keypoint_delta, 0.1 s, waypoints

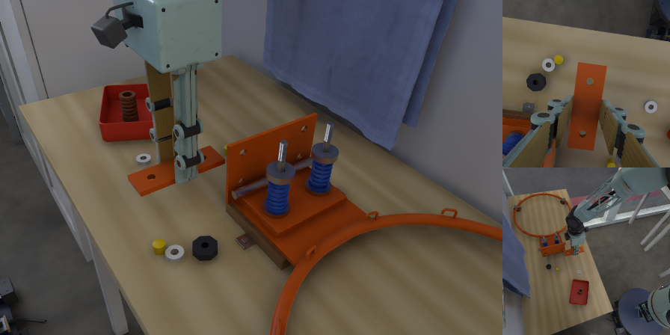R -89 367 482, 0 100 0, -60 0 80, 43. Camera 465, 3 62 78, 100 -5 0

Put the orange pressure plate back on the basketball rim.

R554416495493501510504501494
